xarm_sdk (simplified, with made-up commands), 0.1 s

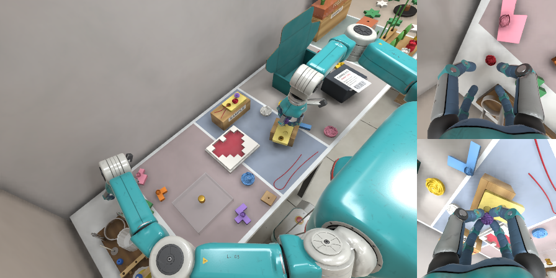R 387 -56 101, 16 0 -99, 1 100 0, 19, tips 0 -14 123, 16 0 123, 0 18 123, -16 0 123. L 614 533 60, 28 20 -94, -10 -97 -24, 52, tips 0 33 123, 33 0 123, 0 -33 123, -32 0 123. Base. Camera 110 453 822, 48 -30 -82, -67 -74 -12
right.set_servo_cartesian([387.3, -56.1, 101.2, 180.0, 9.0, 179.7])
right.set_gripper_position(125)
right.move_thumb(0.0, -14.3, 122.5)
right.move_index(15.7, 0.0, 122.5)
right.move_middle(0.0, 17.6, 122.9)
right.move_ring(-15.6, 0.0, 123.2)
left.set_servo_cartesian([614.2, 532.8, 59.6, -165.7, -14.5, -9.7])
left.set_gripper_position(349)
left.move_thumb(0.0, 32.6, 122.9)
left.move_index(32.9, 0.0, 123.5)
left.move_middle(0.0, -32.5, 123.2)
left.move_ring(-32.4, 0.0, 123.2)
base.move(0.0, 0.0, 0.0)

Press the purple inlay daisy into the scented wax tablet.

right.set_servo_cartesian([388.3, -56.0, 96.8, 179.9, 9.0, 179.7])
right.set_gripper_position(25)
right.move_thumb(0.0, -9.0, 119.6)
right.move_index(5.9, 1.0, 117.8)
right.move_middle(1.0, 6.6, 118.0)
right.move_ring(-4.5, 1.0, 118.2)
left.set_servo_cartesian([614.2, 533.0, 59.6, -165.7, -14.5, -9.7])
left.set_gripper_position(350)
left.move_thumb(0.0, 32.7, 122.9)
left.move_index(32.5, 0.0, 123.4)
left.move_middle(0.0, -31.8, 123.1)
left.move_ring(-32.1, 0.0, 123.4)
